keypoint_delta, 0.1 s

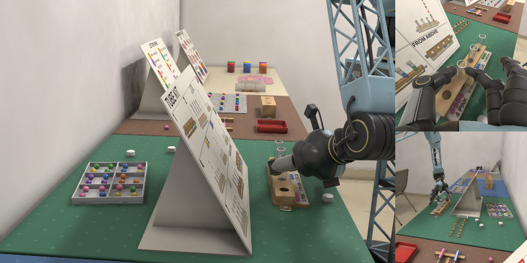R 202 345 947, -36 49 79, 91 0 42, 17, tips 0 -21 176, 30 94 176, 0 19 178, -30 99 175. Base. Camera 402, 0 27 96, 100 -1 0

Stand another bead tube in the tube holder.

R502489494494500497508500503t500495500i500504498m500505500r500503498 B500500500
